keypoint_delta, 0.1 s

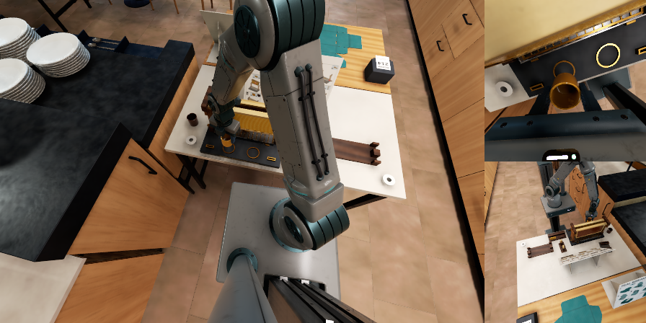R -66 671 412, 0 100 -1, 88 -1 -47, 50. Base. Head 8 66. Camera 1600, 0 91 41, 100 0 0

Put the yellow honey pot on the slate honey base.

R501533505508500495491501505 E499499
